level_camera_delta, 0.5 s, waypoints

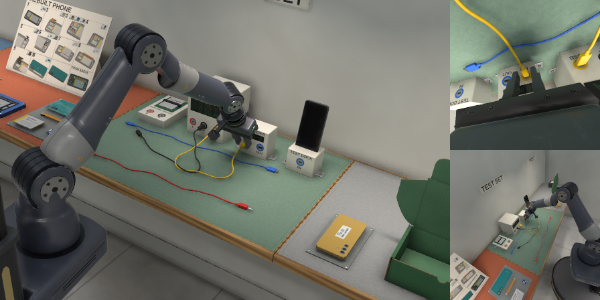R 116 858 1508, 27 86 44, -85 0 53, 26. Base. Camera 910, 4 51 86, 100 -7 0

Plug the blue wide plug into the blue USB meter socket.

R501451467500523500505 B500500500
